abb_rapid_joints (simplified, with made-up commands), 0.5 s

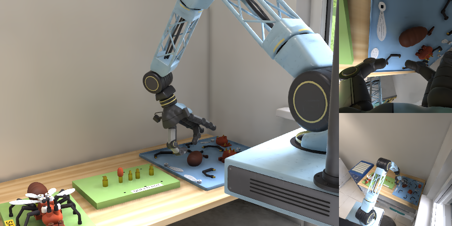R joints 13 46 4 100 -29 52 98, 658 -200 873, -28 -29 -92, 11 -96 27, 46, tips 0 -35 158, 30 123 159, 0 34 160, -30 125 157. Torso joints 524. Camera -353 921 1361, 69 -69 -23, -71 -70 -2
MoveAbsJ [12.8,45.8,3.7,99.6,-28.6,52.1,97.6], v10, fine, tool0;
g_MoveTo 45.7;
Set_thumb [0.0,-35.2,158.0];
Set_index [30.3,122.9,158.6];
Set_middle [0.0,33.8,160.4];
Set_ring [-30.3,124.6,156.8];
Set_torso [523.9];

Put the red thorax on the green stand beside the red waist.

MoveAbsJ [29.8,43.0,4.1,103.7,-21.3,36.5,94.7], v300, fine, tool0;
Set_thumb [0.0,-35.2,158.2];
Set_index [30.3,125.4,156.2];
Set_middle [0.0,33.9,160.3];
Set_ring [-30.3,124.2,157.3];
